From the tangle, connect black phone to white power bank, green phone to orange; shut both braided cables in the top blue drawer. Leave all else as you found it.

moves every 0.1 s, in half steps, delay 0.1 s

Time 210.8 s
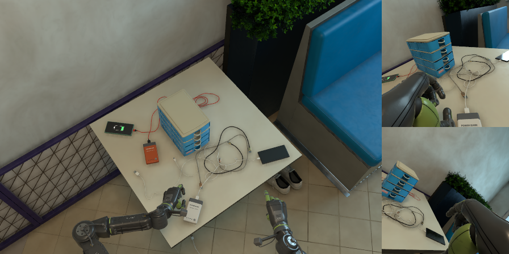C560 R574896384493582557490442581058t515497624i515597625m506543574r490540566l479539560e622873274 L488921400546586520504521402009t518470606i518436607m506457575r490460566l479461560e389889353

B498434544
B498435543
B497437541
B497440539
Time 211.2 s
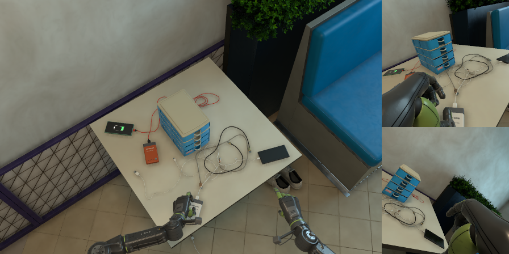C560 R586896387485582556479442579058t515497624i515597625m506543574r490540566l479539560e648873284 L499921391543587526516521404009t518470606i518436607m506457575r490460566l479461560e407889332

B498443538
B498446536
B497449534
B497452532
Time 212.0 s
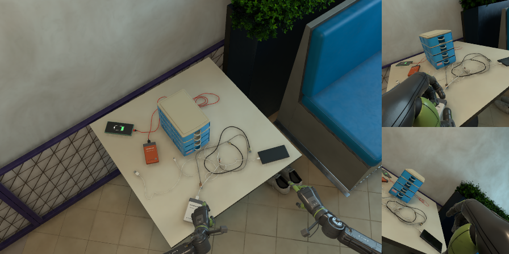C560 R603896394475582552465442574058t515497624i515597625m506543574r490540566l479539560e685873307 L516921382537587534534521408009t518470606i518436607m506457575r490460566l479461560e439889305

B498471519
B498476516
B499480513
B499485511
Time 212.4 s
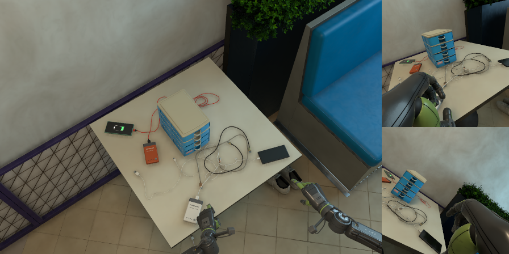C560 R607896397472582550460442571058t515497624i515597625m506543574r490540566l479539560e695873315 L522921380535587536540521411009t518470606i518436607m506457575r490460566l479461560e449889298

B499489508
B499494504
B501497502
B504495505
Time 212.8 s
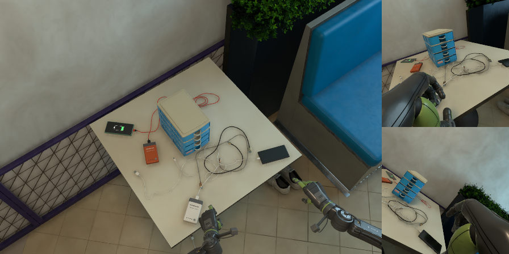C560 R609896398471582550459442571058t515497624i515597625m506543574r490540566l479539560e698873318 L523921379534587537542521412009t518470606i518436607m506457575r490460566l479461560e453889295

B509489513
B514481521
B520474529
B525468536
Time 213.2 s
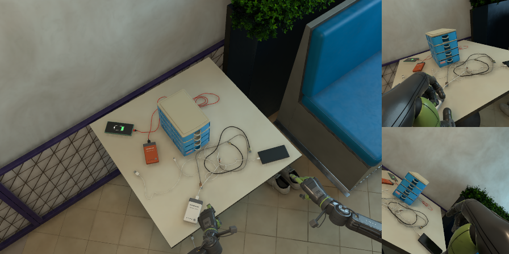C560 R606896404469582549456442569058t515497624i515597625m506543574r490540566l479539560e700873326 L522921381533586538546521414009t518470606i518436607m506457575r490460566l479461560e456889295

B530462542
B535457548
B539453553
B541451557
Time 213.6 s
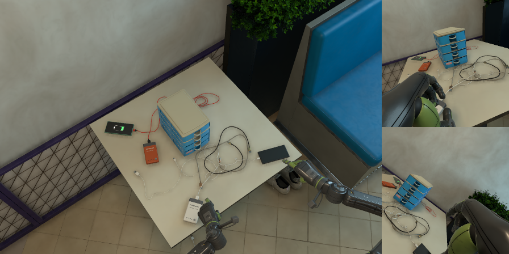C560 R602896421463582545448442563058t515497624i515597625m506543574r490540566l479539560e704873356 L521921388528586542555521419009t518470606i518436607m506457575r490460566l479461560e465889295

B543448560
B545446562
B546446562
B545447562
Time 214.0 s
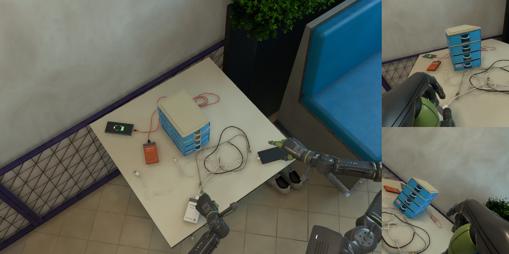C560 R589896448455582536437442552058t515497624i515597625m506543574r490540566l479539560e702873399 L516921400519586546570521432009t518470606i518436607m506457575r490460566l479461560e478889297

B544448560
B542449558
B539452554
B536456550
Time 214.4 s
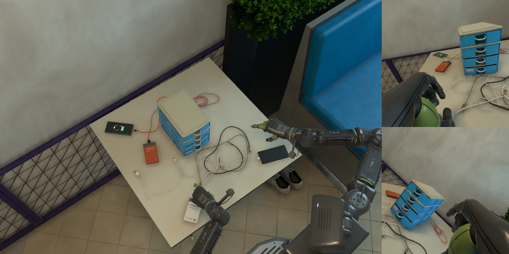C560 R573896471449582528429442540058t515497624i515597625m506543574r490540566l479539560e693873443 L509921410511587549581521445009t518470606i518436607m506457575r490460566l479461560e491889302

B532461545
B527467539
B522473531
B516479523
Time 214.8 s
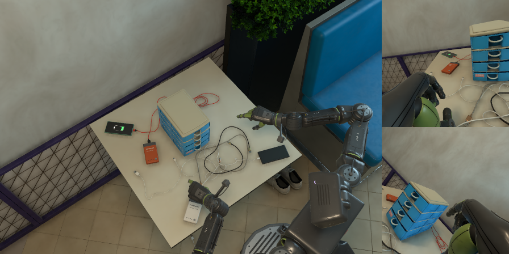C560 R559897485446582521424442530058t515497624i515597625m506543574r490540566l479539560e680873474 L503921416504587550587521456009t518470606i518436607m506457575r490460566l479461560e499889307

B511485516
B505493508
hold
hold
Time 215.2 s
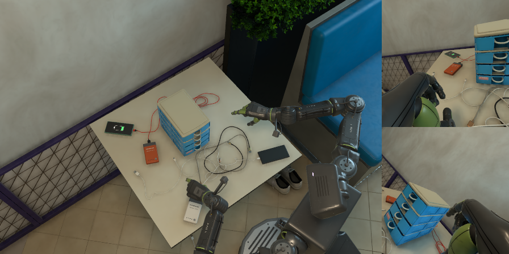C560 R554897489445582519423442527058t515497624i515597625m506543574r490540566l479539560e675873485 L502921418502587550589521460009t518470606i518436607m506457575r490460566l479461560e503889309

hold
hold
hold
hold
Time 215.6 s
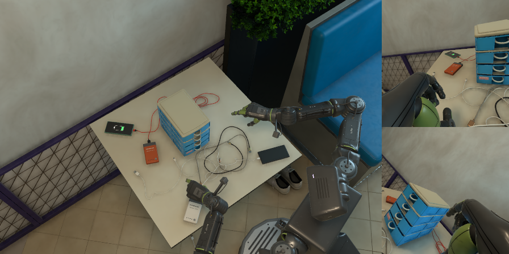C560 R554896488445582519423442527058t515497624i515597625m506543574r490540566l479539560e675873485 L502921418502586550589521460009t518470606i518436607m506457575r490460566l479461560e503889309

hold
L512510526502486496500
L522524556502472494500
L528530572502466492500
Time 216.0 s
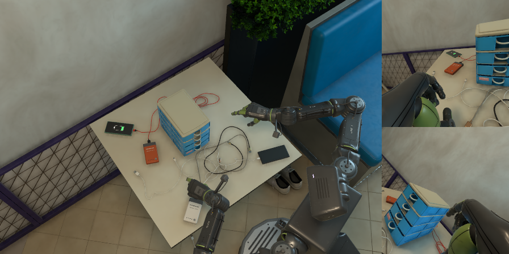C560 R554896488446582519423442527058t515497624i515597625m506543574r490540566l479539560e675873485 L503923422501586551592519466009t518470606i518436607m506457575r490460566l479461560e502890312

L528528572502466492500e510532620
L528526570500468492500e518524618
L528524566498468492500e526522614
L526526564496468490500e536520612
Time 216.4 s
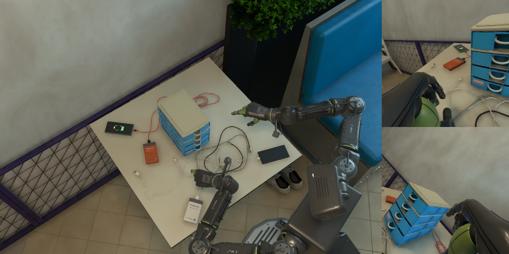C560 R554896488446582519423442527058t515497624i515597625m506543574r490540566l479539560e675873485 L508929437494586550599513489009t518470606i518436607m506457575r490460566l479461560e504897337

L524526564494470488500
L524524564492470486500
L522526560490472488500
L518530546492478490500
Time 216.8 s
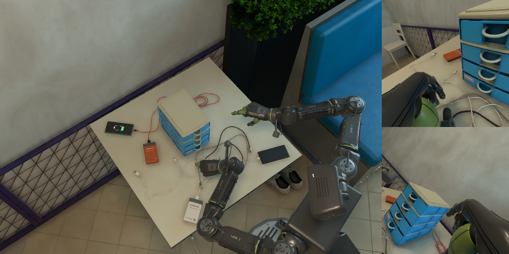C560 R554896488446582519423442527058t515497624i515597625m506543574r490540566l479539560e675873485 L513935452491590544599504512009t518470606i518436607m506457575r490460566l479461560e512901360

L510536530496484494500
L500542512498492496500
L496544500e510514504
L496528496e502506498
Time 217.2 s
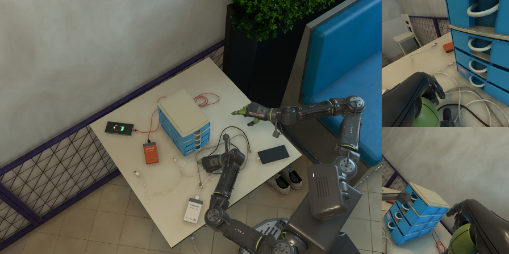C560 R554896488445582519423442527058t515497624i515597625m506543574r490540566l479539560e675873485 L515944457492592539598500521009t518470606i518436607m506457575r490460566l479461560e521904371

hold
hold
hold
L494506494
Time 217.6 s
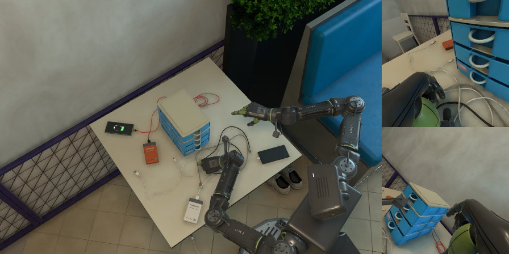C560 R554896488445582519423442527058t515497624i515597625m506543574r490540566l479539560e675872485 L514947457492591540598500521009t518470606i518436607m506457575r490460566l479461560e521905370

L488512490
L486516488
L488514488
L490516490
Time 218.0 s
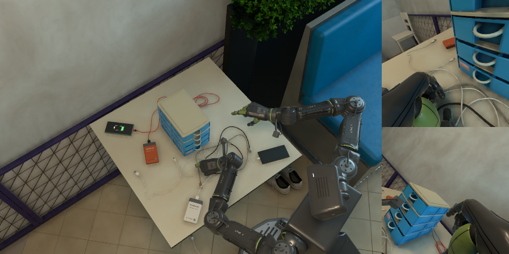C560 R554896488445582519423442527058t515497624i515597625m506543574r490540566l479539560e675872485 L512950456492591540598500521009t518470606i518436607m506457575r490460566l479461560e520906368

L494514494
L498514496
L500512498
L500508498
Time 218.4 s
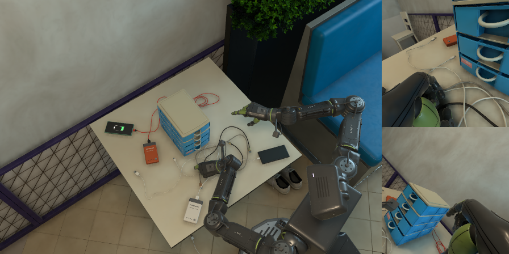C560 R554896488445582519423442527058t515497624i515597625m506543574r490540566l479539560e675872485 L511953455492591540598500521009t518470606i518436607m506457575r490460566l479461560e520908367

R500498498
Li500500501
hold
hold
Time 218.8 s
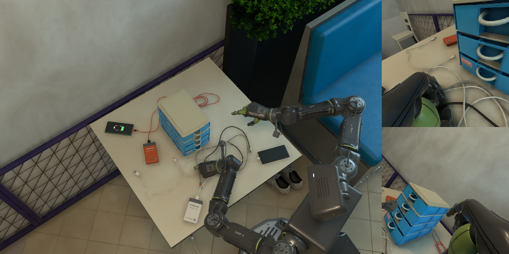C560 R555896488445582519423442527058t515497624i515597625m506543574r490540566l479539560e675872485 L511953455491591540598500521009t518470606i518436607m506457575r490460566l479461560e520908367

hold
Lt500495500i501505500
hold
hold
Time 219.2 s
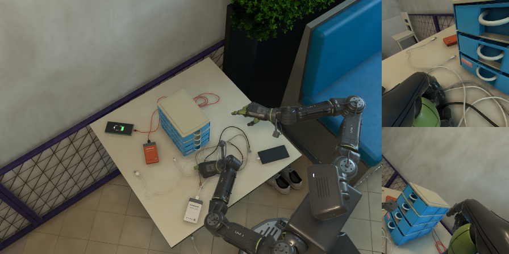C560 R554896488445582519423442527058t515497624i515597625m506543574r490540566l479539560e675872485 L511953455491591540598501521006t518468606i518437608m506457575r490460566l479461560e520908367

Li500505500
Li500505500
Lt500499500i499500500
Lt500498500i500500499
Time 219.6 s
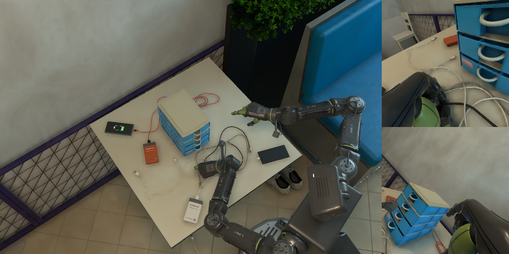C560 R554896488445582519423442527058t515497624i515597625m506543574r490540566l479539560e675872485 L510953455491591540598501521002t518465606i518440609m506457575r490460566l479461560e520908367

Lt500497500
hold
Lt500498500
Lt500498500i500501500
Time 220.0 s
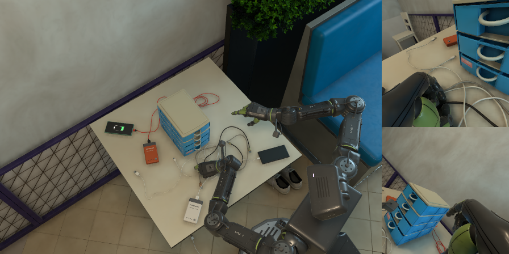C560 R555896488445582519423442527058t515497624i515597625m506543574r490540566l479539560e675872485 L510953455491591540598501521000t518463606i518439608m506457575r490460566l479461560e520908367

Li500501500
Li500501500
Li500501500
Lt500497500i500501500
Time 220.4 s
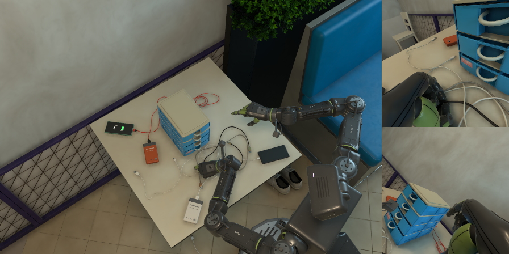C560 R555896488445582519423442527058t515497624i515597625m506543574r490540566l479539560e675872485 L510953455491591540598501521000t518461607i518438608m506457575r490460566l479461560e520908367

Li500501500
Li500501500
Lt500497500i500501500
Li500501500
Lt500497500i500501500
Lt500497500i500501500
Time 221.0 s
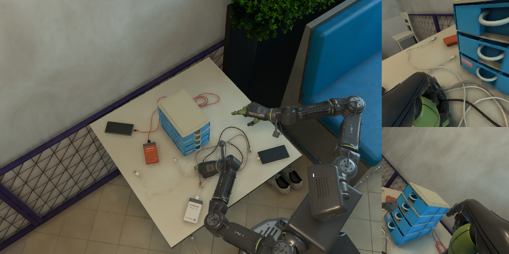C560 R554896488445582519423442527058t515497624i515597625m506543574r490540566l479539560e675872485 L510953455491591540598501521000t518458607i518439608m506457575r490460566l479461560e520908367

Lt500496500
Lt500499498i501503499m500500499r500500499l500500499
Lt500496496i501507497m500500497r500500497l501500497
Lt501494495i502509496
Lm500500497r500500497
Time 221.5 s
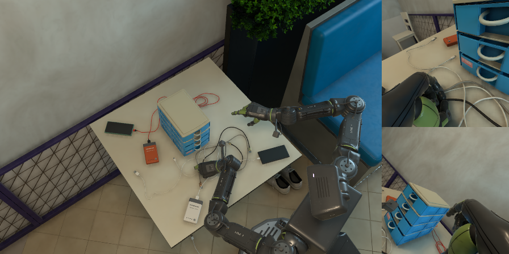C560 R554896488445582519423442527058t515497624i515597625m506543574r490540566l479539560e675872485 L510953455491591540598501521000t518455606i518439607m507457573r490460564l479461558e520908367

Li501508497m500500497r500500497l501500497
Lm500500497r500500497
Lm500500497r500500497
L502502498m500500497r500500497l500500498
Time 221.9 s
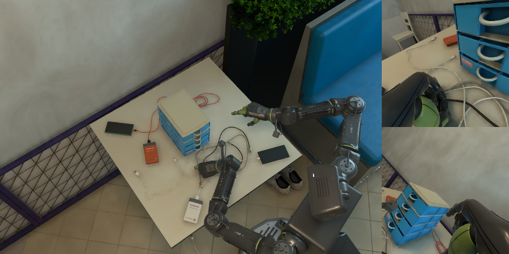C560 R554896488445582519423442527058t515497624i515597625m506543574r490540566l479539560e675872485 L510953455491591540598501521000t518455605i519440607m507456569r490460561l479461555e520908367

L504492498m500500497l500500498
L504480498m500500497r500499497l500500498
L502468498m500500497l500499498
L500462498
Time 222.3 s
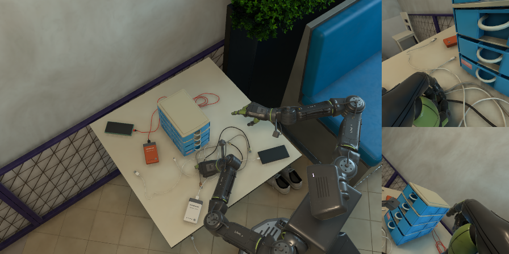C560 R554896488445582519423442527058t515497624i515597625m506543574r490540566l479539560e675872485 L511951455491591540598500521000t518455606i518441607m507456565r491460558l479461553e520908367

L500474498m500499498r499499499
Ll500499499
Lm500499499r499499499
Lr500498499l500499499
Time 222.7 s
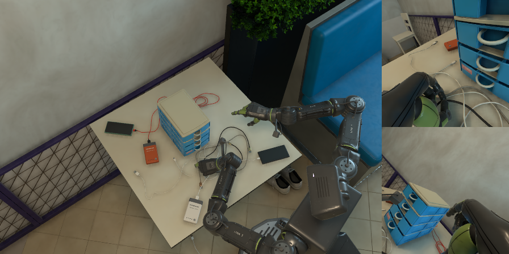C560 R554896488445582519423442527058t515497624i515597625m506543574r490540566l479539560e675872485 L511947455492591540598500521000t518455606i518441607m507456563r490459557l479459551e519906367

hold
hold
hold
L498498498
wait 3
L480482484500510508500e478484478
L462466470500522516500e458474452
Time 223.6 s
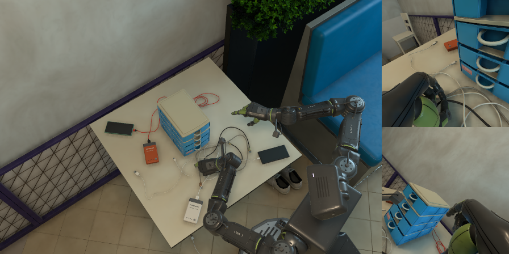C560 R554896488445582519423442527058t515497624i515597625m506543574r490540566l479539560e675872485 L510947455492591540598500521000t518455606i518441607m507455563r490457556l478458551e519906367

L452460462500528518500
L452460464500528516500
L452462464500524516500
L452462466500520514500
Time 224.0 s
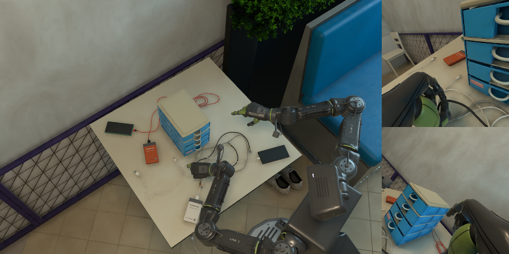C560 R554896488445582519423442527058t515497624i515597625m506543574r490540566l479539560e675873485 L500939448487590542599513501000t518455606i518441607m507455563r490457556l478458551e510901356

L452464466500518512500
L452464464500514510500e476470446
L450466462500512510500
L450466464500510510500
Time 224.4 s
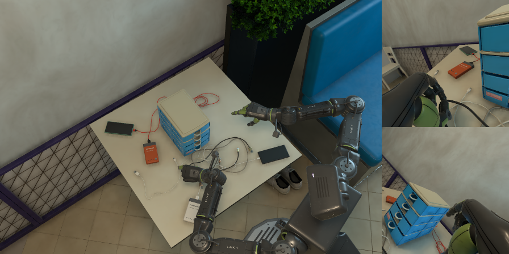C560 R554896488445582519423442527058t515497624i515597625m506543574r490540566l479539560e675873485 L490931441485589543597522489000t518455606i518441607m507455563r490457556l478458551e504895343

L450466464498510510500
L452466464498510508500
L450466464500510508500
L454468466500510508500e494478458
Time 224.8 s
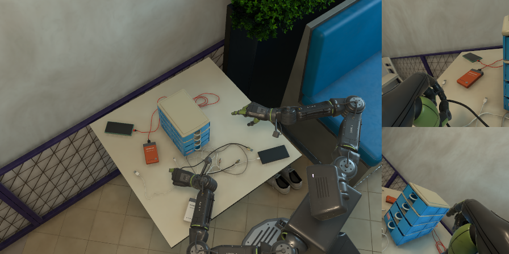C560 R554896488445582519423442527058t515497624i515597625m506543574r490540566l479539560e675873485 L479924434482588543594529481000t518455606i518441607m507455563r490457556l478458551e502891332

L470478478500506506500e496482474
hold
hold
hold
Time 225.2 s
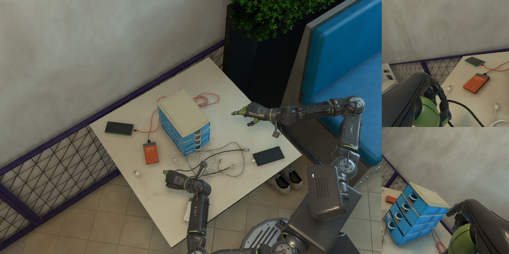C560 R554896488446582519423442527058t515497624i515597625m506543574r490540566l479539560e675873485 L473921430480588544592532478000t518455606i518441607m507455563r490457556l478458551e501888326

hold
hold
hold
hold
Rt500499500i500501500
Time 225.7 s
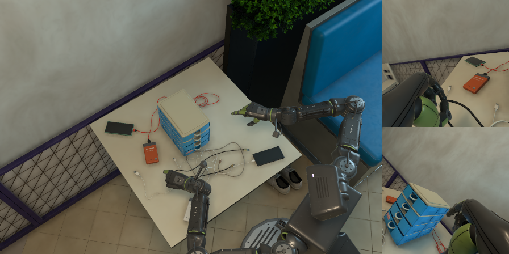C560 R554896488445582519423442527058t515497624i515597625m506543574r490540566l479539560e675873485 L473921430480588544592532478000t518455606i518441607m507455563r490457556l478458551e501888326

Rt500497500i500504500
Rt500493500i500507499
Rt500492499i500507498
hold
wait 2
